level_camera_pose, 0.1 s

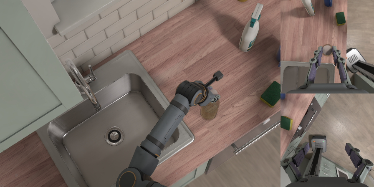R 715 1343 461, 0 100 0, 95 0 -32, 106. L 140 1394 517, 40 86 31, 61 1 -79, 30. Camera 2549, -8 93 35, 100 8 0
R679836365500600500595500468106 L535848379540586531561501421030

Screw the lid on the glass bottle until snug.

R679836366500600500595500468106 L535853380548586515531500405000
